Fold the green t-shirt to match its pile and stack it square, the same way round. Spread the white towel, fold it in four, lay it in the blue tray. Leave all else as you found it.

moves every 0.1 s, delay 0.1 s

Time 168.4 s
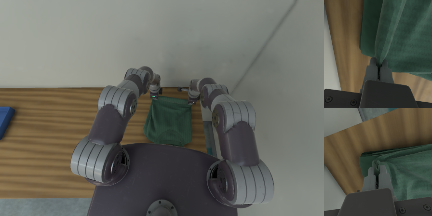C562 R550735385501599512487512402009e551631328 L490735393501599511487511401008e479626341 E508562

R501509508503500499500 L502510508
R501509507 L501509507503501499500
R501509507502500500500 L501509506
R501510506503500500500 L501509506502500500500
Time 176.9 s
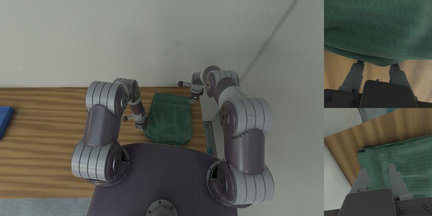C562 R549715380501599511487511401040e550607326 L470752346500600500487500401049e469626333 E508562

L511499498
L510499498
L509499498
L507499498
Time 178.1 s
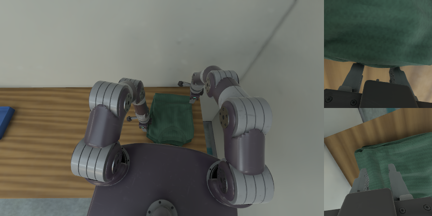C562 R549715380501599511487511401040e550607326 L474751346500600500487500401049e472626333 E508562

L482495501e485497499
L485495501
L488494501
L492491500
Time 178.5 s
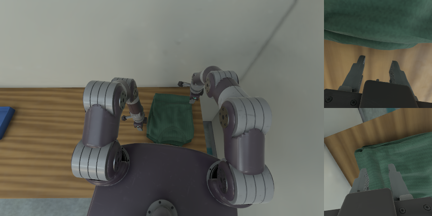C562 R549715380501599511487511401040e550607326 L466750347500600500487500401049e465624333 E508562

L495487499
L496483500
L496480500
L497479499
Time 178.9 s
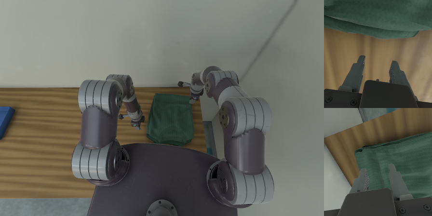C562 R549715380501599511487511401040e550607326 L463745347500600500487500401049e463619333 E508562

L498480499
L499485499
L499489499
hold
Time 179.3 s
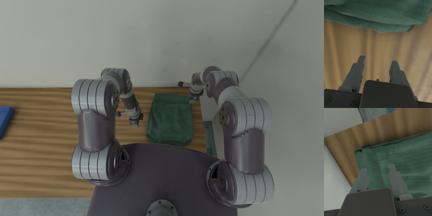C562 R549715380501599511487511401040e550607326 L462737347500600500487500401049e462611333 E508562

L500498499
hold
hold
R502500495499500500500
R505502490498500500500
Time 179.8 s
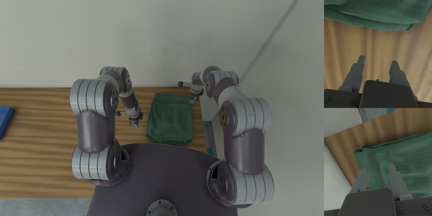C562 R549715380501599511487511401040e550607326 L462736347500600500487500401049e462610333 E508562

R508504484498500500500
R511505479498500500503
R513507475
R514508472499500500500
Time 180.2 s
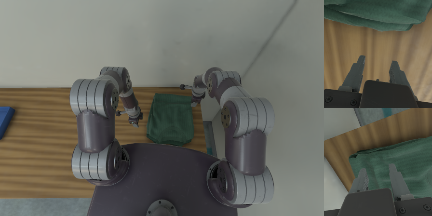C562 R552717374501600508487508401043e552606325 L462736347500600500487500401049e462610333 E508562

R514509470498500501500
R514510470498500501500
R512510472498500500500
R509510475498500500503
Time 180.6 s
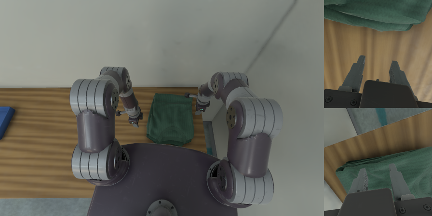C562 R559722360500600505487505401043e557605322 L462736347500600500487500401049e462610333 E508562

R506512478498500500500
R505514478
R504516478499500500500
R504517480499500500500
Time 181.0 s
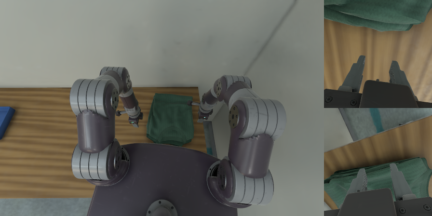C562 R562728351500600503487503401046e559608321 L462736347500600500487500401049e462610333 E508562

R503519479
R503519480499500500503
R503517483
R502514485
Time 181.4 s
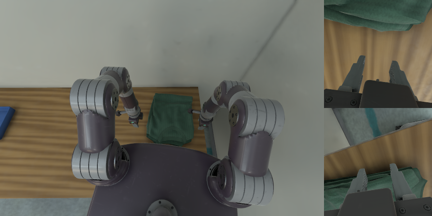C562 R563736343500600501487501401047e560613320 L462736347500600500487500401049e462610333 E508562

R501510489499500500500
R501507492
hold
hold
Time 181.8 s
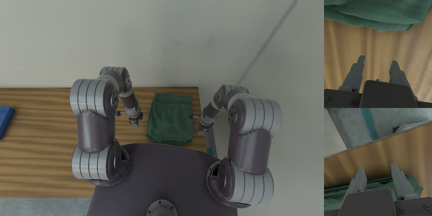C562 R564741339500600500487500401049e561617320 L462736347500600500487500401049e462610333 E508562

hold
hold
R500502499
R499506499
R499511499
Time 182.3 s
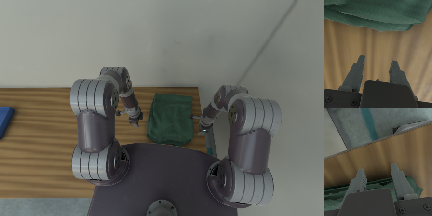C562 R564742339500600500487500401049e561618319 L462736347500600500487500401049e462610333 E508562

R499514499
R499516499
R498515499
R498511499
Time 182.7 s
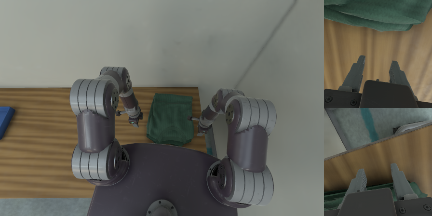C562 R563748339500600500487500401049e561624320 L462736347500600500487500401049e462610333 E508562

R498507500
R496503500
R495500500
R493499500
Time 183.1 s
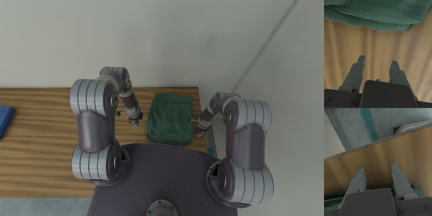C562 R562752339500600500487500401049e559628320 L462736347500600500487500401049e462610333 E508562

R492499500
R491499500
R490500500
R489500501
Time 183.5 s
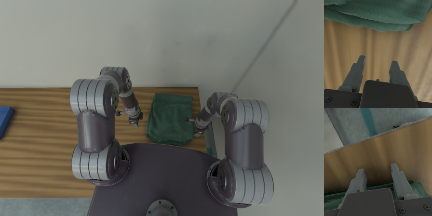C562 R558752339500600500487500401049e556628320 L462736347500600500487500401049e462610333 E508562

R489499501
R491499501
R493499501
R494499500
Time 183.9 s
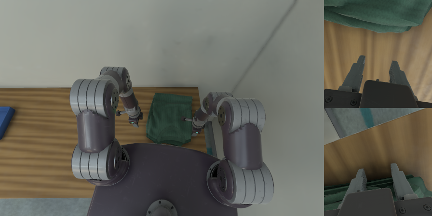C562 R554752340500600500487500401049e553628320 L462736347500600500487500401049e462610333 E508562

R496499500
R498499500
R500499500
R503499499
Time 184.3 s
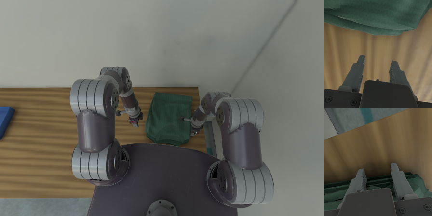C562 R553752340500600500487500401049e553628320 L462736347500600500487500401049e462610333 E508562

R506498498
R510497497
R513497497
R515497497
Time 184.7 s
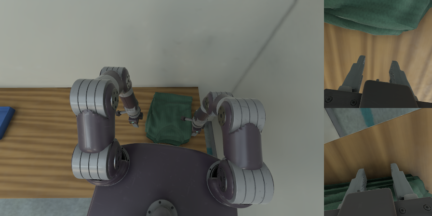C562 R555751340500600500487500401049e555627320 L462736347500600500487500401049e462610333 E508562

R515496497
R512495497
R508495497
R504492498
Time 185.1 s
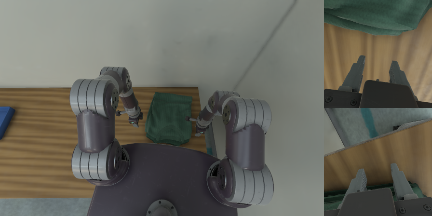C562 R561750339500600500487500401049e559626320 L462736347500600500487500401049e462610333 E508562

R501488499
R500484499
R500480499
R500477499
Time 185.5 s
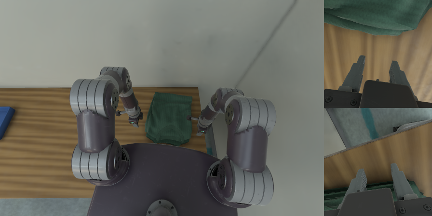C562 R562744339500600500487500401049e560619320 L462736347500600500487500401049e462610333 E508562

R500476499
R500478498
R500480499
R500485499
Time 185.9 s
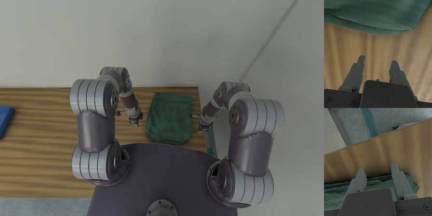C562 R562735339500600501487501401049e560611320 L462736347500600500487500401049e462610333 E508562

R500490499
hold
hold
hold
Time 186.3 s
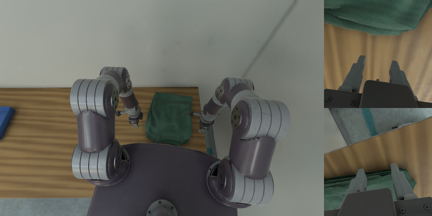C562 R562731339500600500487500401049e560607319 L462736347500600500487500401049e462610333 E508562

hold
hold
B499503500
B498507501
B496512501
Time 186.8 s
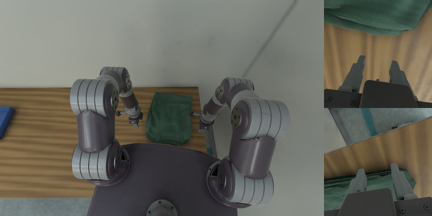C562 R562731339500600500487500401049e559607319 L462736347500600500487500401049e462610333 E508562

R497498499 B495518501
B494523502
B492528503
B490533503
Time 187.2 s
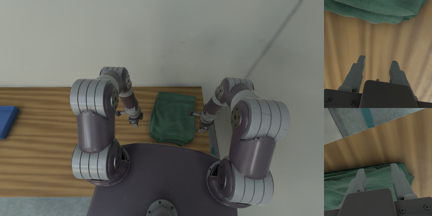C562 R561731339500600500487500401049e559607319 L462736347500600500487500401049e461610333 E508562

B489538503
B488541503
R499499499 B487545504
B485550505
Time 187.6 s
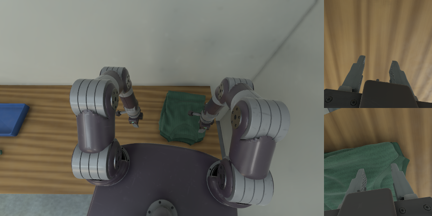C562 R562731339500600500487500401049e559607319 L462736347500600500487500401049e462610333 E508562

B484553505
B484557505
B483561505
B482562505
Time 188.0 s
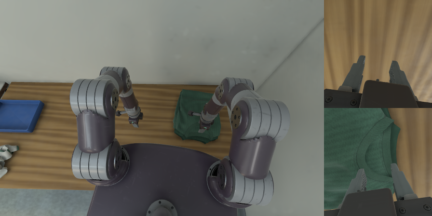C562 R562731339500600500487500401049e559607319 L462736347500600500487500401049e461610333 E508562

B481564505
B480567506
B479569506
B480568506
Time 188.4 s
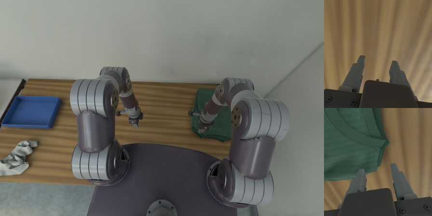C562 R562731338500600500487500401049e559607319 L462736347500600500487500401049e461610333 E508562

B480570506
B480570506
B479572506
B479570506
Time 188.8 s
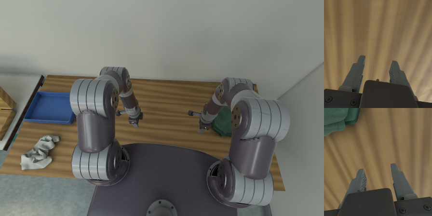C562 R562731339500600500487500401049e560607319 L462736347500600500487500401049e462610333 E508562

B479570506
B480569506
B480568506
B481565506
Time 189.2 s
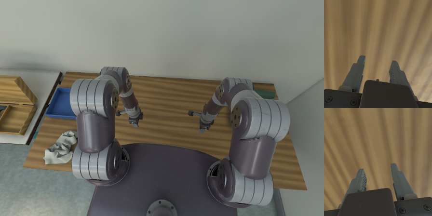C562 R562731339500600500487500401049e560607319 L462736347500600500487500401049e462610333 E508562

B481563505
B482561505
B483557505
B484556505
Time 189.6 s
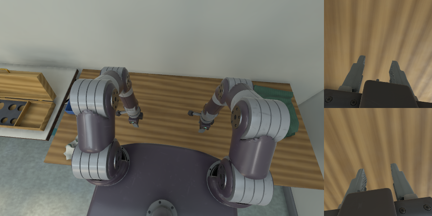C562 R563731339500600500487500401049e561607319 L463736347500600500487500401049e463610333 E508562

B485551504
B486548504
B488543504
B489539504
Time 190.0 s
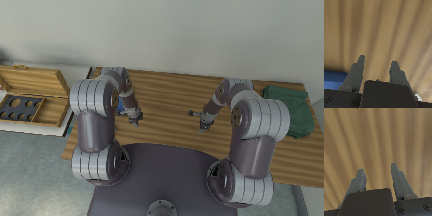C562 R563731339500600500487500401049e561607319 L463736347500600500487500401049e463610333 E508562

B490534503
B491529502
B493525502
B495520502
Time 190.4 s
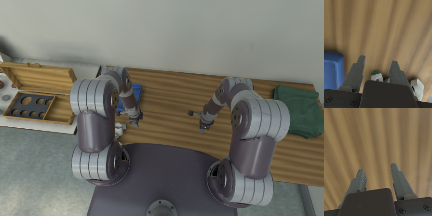C562 R563731339500600500487500401049e559607319 L463736347500600500487500401049e462610333 E508562

B496515501
B497509501
hold
hold
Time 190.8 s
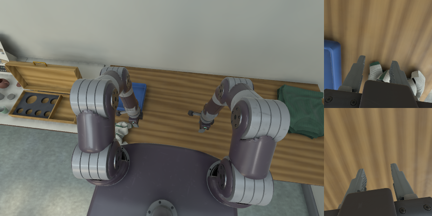C562 R563731339500600500487500401049e561607319 L463736347500600500487500401049e463610333 E508562

hold
hold
hold
hold
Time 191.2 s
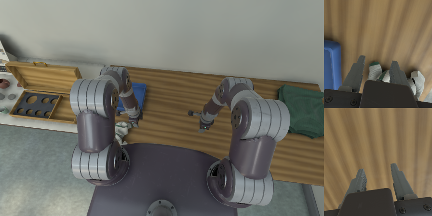C562 R562731339500600500487500401049e559607319 L462736347500600500487500401049e462610333 E508562

B499502500
B497508500
B494519501
B490530501
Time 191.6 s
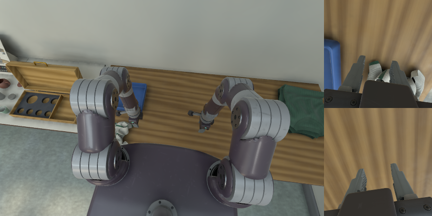C562 R562731338500600500487500401049e559607319 L462736347500600500487500401049e461610333 E508562

B486540501
B483548501
B481555502
B480558502
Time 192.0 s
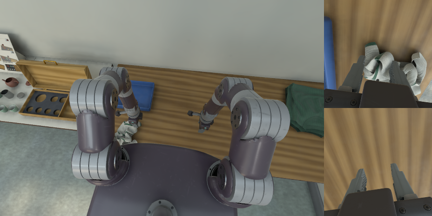C562 R561731338500600500487500401049e558607319 L461736347500600500487500401049e461610333 E508562

B479561502
B479560502
B479559502
B481554501
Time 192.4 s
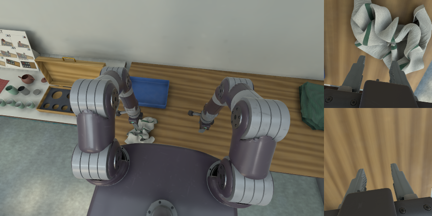C562 R562731339500600500487500401049e557607318 L462736347500600500487500401049e459610332 E508562

B483550501
B486541501
B489531501
B493520501
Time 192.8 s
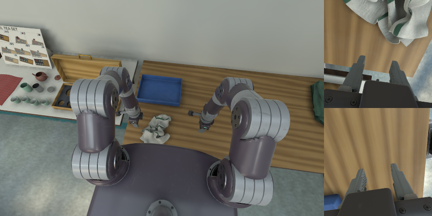C562 R563731339500600500487500401049e561607319 L463736347501600500487500401049e463610333 E508562

B497510501
hold
hold
hold
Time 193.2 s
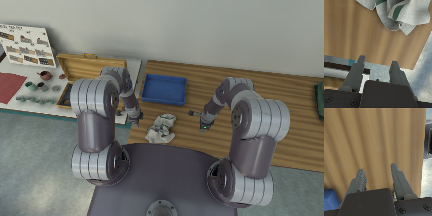C562 R563731339500600500487500401049e561607319 L463736347500600500487500401049e464610333 E508562

hold
hold
R498498498500494500500 L498499499500501500500
R498499499500487500500 L499499499
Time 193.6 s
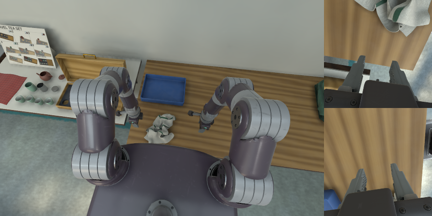C562 R562731339500600500488500401049e560607319 L462736347500600500487500401049e462610333 E508562

R497498498500484500500 L499499499500501500500
R495497497500484500500 L498498499500502500497
R493497496500485500500 L496498499
R491497496500485500500 L494498498500502500500
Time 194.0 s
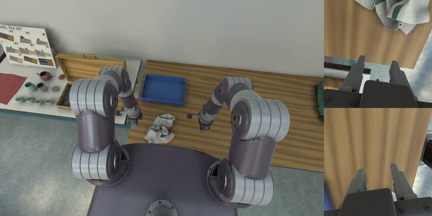C562 R560730338500600500509500400049e558606319 L461736347500600500485500401047e461610333 E508562

R489496495500485500500 L493498498
R489496495500485500497 L493497499500501500500
R488496494500485500500 L493497499500502500500
R487496494500485500500 L493497498
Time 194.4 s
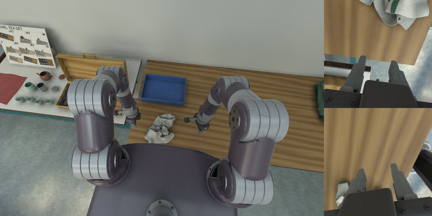C562 R556729336500600500531500405049e555605319 L459735347500600500483500402046e459609333 E508562

R486496494500484500500 L493497498501502500500
R486496494500484500500 L492497498501502500497
R485497494500485501500 L492497498500501500500
R485497494500485501500 L492497498500501500500
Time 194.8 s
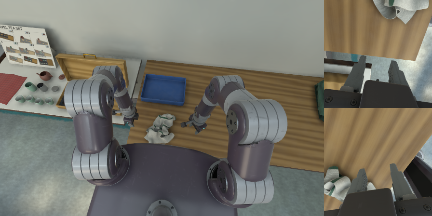C562 R550728334501600500553500415046e550603318 L456734346500600501480501402043e457608332 E508562

R485498494500485500500 L492497498500502500500
R485499494500485500500 L493497498
R485499495500484500500 L493498498500501500500
R484499495500482500500 L493498498500502500500
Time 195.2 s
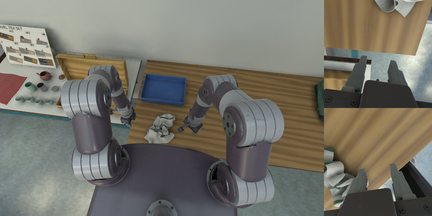C562 R544727332500600500571500429046e545602317 L452733346500600500478500403043e454608332 E508562

R482500494500482500500 L494497498500502500500
R479500494500482500500e484501496 L495497498500502500497
R478500494500482501500e483501496 L495498498
R477500494500482501500 L496498498500501500500
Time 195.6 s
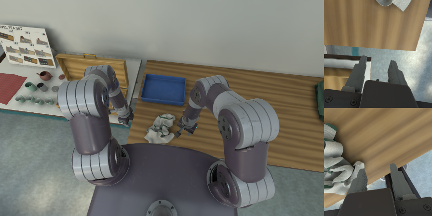C562 R535727330501600500587499451046e538602316 L449732345501600500475500403042e452607331 E508562

R476501494500482500500 L497498498500502500500
R476501495500482500500 L498499498
R476501494500482500500
R476501495500482501500 L500499498
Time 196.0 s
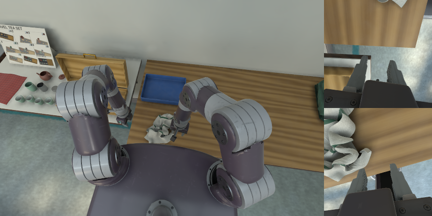C562 R525727328501600500597499477046e530602313 L448732345501600500473500404040e450606331 E508562

R476501495500482501500 L500499498
R476501495500482500500
R477502495500482500500 L500499499
R479502495500482501500 L499499498
